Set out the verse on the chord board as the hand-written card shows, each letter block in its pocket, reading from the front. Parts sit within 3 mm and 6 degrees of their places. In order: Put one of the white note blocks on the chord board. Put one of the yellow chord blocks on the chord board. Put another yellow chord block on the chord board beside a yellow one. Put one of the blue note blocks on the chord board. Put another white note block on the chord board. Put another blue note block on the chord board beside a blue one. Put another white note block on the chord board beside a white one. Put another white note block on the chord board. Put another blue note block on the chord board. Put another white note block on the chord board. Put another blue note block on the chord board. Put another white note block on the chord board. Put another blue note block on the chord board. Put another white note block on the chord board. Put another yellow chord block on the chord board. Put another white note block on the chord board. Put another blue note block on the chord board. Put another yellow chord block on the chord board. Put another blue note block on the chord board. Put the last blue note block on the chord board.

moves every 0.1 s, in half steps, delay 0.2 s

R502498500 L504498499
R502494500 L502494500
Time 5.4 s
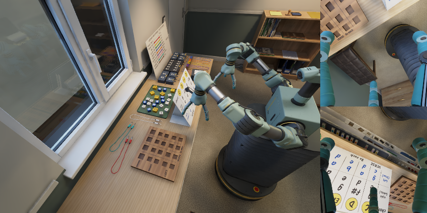C547 R606683472500600500463500407142t500418647i571541647m429541647e653648518 L545681403500600500537500593142t500582647i571459647m429459647e587642350

R502486500e498490498 L502486500e497492508
R504474498e498478498 L502474500e497478506
R504460498e496464499 L504460499e497464504
R504448498e496454499 L504448498e499454506
R502438500e499444496 L504438498e501446510
R502434500e499440494 L504434498e502444512
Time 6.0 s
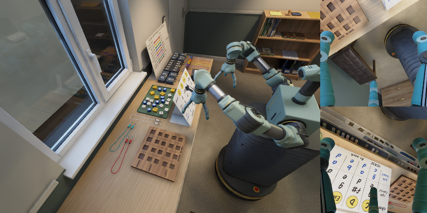C547 R606679472500600500463500407142t500418647i571541647m429541647e653645518 L545678404500600500537500593142t500582647i571459647m429459647e587638350

R502438500e499444496 L504438499e500448512
R504444499e498448498 L504444499e499450510
R502450500e496454501 L502450500e497454508
R502450500e496452499 L502450500e497454506
R502448500e496452499 L502448500e497452506
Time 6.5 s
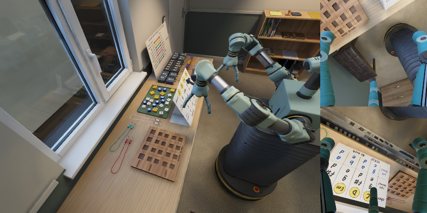C547 R606666472500600500463500407142t500418647i571541647m429541647e654632518 L545664403500600500537500593142t500582647i571459647m429459647e588626351

R502446498e498448498 L502446498e497450508
R504446498e496450499 L504448498e497452506
R504448498e496450499 L504448499e497452506
R504444499e496450499 L504444499e497450508
R502446500e498448498 L502444500e497450508
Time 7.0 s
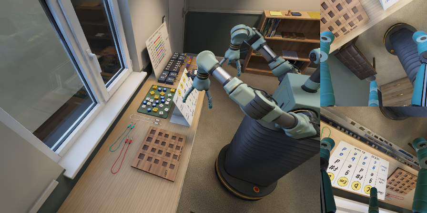C547 R606655472500600500463500407142t500418647i571541647m429541647e654621518 L544653403500600500537500593142t500582647i571459647m429459647e588615351

R502444500e498448498 L504444499e497450508
R502448500e496450499 L504446499e497452506
R504444499e496450499 L504446498e497450508
R504448499e496450499 L504448498e497450508
R504452499e496454501 L504452498e497454506
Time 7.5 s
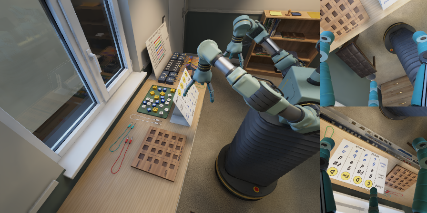C547 R606644472500600500463500407142t500418647i571541647m429541647e654610518 L545642404500600500537500593142t500582647i571459647m429459647e588603351

R502460498e494460503 L504460499e492460503
R502474498e492474503 L504474499e492474503
hold
R502496500 L502496500
hold
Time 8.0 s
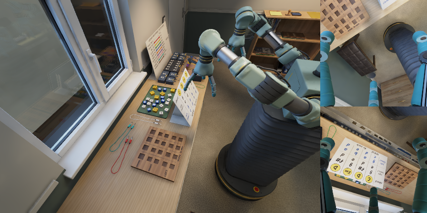C547 R606634472500600500463500407142t500418647i571541647m429541647e653600518 L545632403500600500537500593142t500582647i571459647m429459647e587593350

hold
hold
hold
B501500500
B506501502
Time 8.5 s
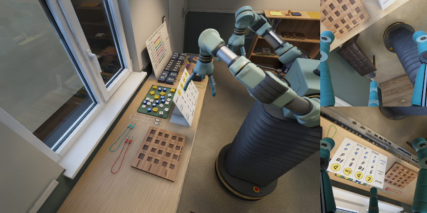C547 R606634472500600500463500407142t500418647i571541647m429541647e653600519 L544632404500600500537500593142t500582647i571459647m429459647e587593350

B514502505
B523502509
B530503511
B537504514
B543505516
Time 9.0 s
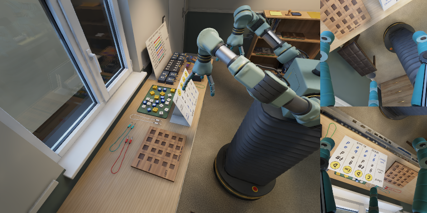C547 R602634472500600500465500407142t500418647i571541647m429541647e647600519 L541632403500600500535500594142t500582647i571459647m429459647e583593351

B547506518
B549506518
B551506518
B550506518
B548506518
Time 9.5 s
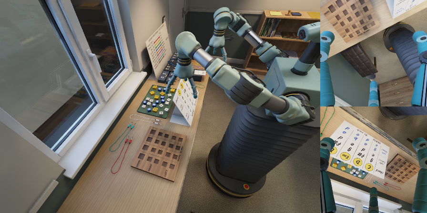C547 R575634473500600500470500405142t500418647i571541647m429541647e619600522 L518633400500600500530500595142t500582647i571459647m429459647e565593350

B545505517
B541505515
B534504513
B527503510
B519502507
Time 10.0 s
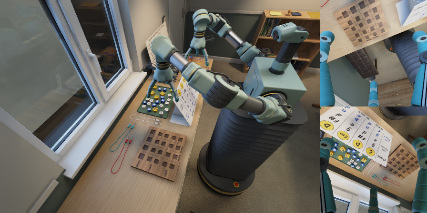C547 R547634471501600500476500403142t500418647i571541647m429541647e589599523 L495633395500600500524500597142t500582647i571459647m429459647e545593347

B510501504
hold
hold
hold
hold
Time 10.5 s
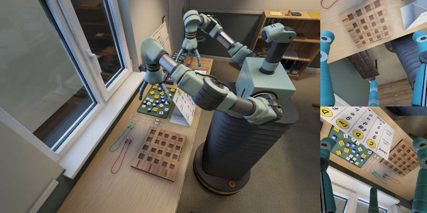C547 R538634470501600500478500402142t500418647i571541647m429541647e578599523 L487632392500600500522500598142t500582647i571459647m429459647e538593345

hold
hold
hold
hold
hold
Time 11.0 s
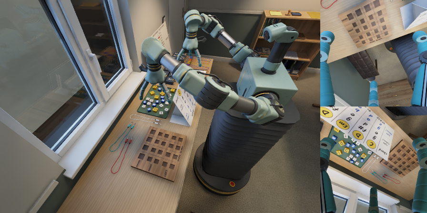C547 R538634470500600500478500402142t500418647i571541647m429541647e578600522 L488633393500600500522500598142t500582647i571459647m429459647e538593346

hold
hold
R502498500
R500494500 L502494500
R502480500e496484498 L502480500e496484508
